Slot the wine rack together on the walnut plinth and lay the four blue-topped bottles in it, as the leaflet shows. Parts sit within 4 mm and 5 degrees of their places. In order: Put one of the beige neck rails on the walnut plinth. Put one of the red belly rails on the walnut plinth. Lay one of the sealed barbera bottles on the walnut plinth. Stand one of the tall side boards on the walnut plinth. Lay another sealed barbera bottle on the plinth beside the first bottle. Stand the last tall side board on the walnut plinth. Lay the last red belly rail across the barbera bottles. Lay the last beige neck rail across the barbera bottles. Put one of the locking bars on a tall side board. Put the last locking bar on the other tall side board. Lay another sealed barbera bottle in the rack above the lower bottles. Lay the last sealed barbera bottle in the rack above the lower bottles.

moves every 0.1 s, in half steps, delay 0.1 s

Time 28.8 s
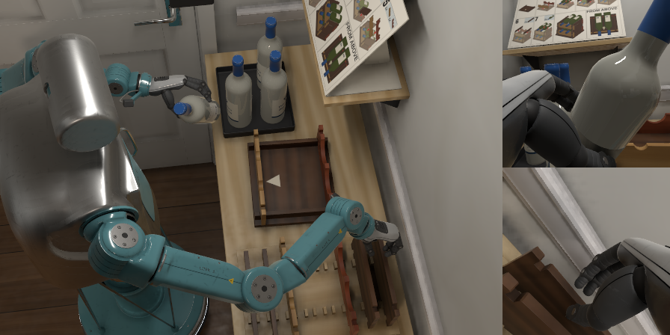C563 R581882379505596473599499512023t515528625i524565625m507566626e502825339 L463865477564564457423547456067t516494624i520411625m503412625e342851486

R519514477492500499500 L542488451526526499500
R511510493 L542486451524526498500t503462493i500522499m501511498
R503504499498500499500 L542486451523526500500
L542486451525526501500
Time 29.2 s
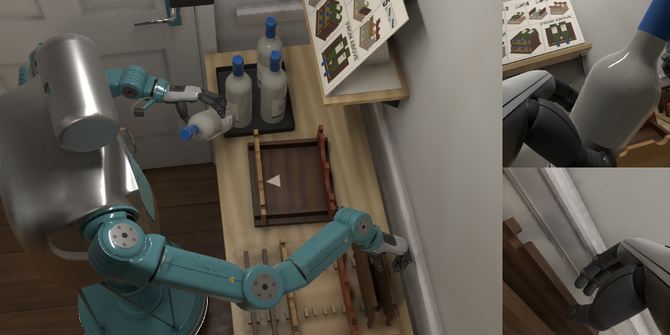C563 R586884372505594466599499512023t515528625i524565625m507566626e502825340 L472864466556572458418553481067t516494624i520412625m503412625e355857493

L542488450526526499500
L542488450524526498500
L542486450524526498500
L542484450526526499500
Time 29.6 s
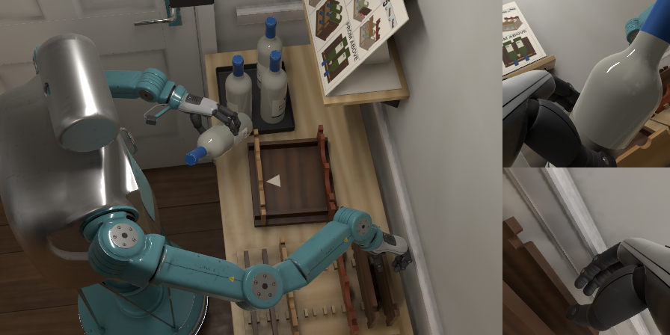C563 R586884372506594466599498512023t515528625i524565625m507566626e502825340 L481863455548579463416554508067t516494624i520412626m503413625e373862498

L542486450525526501500t502462493
L540486449523526500500
L540486449524526498500
L540486449524526498500e592492487
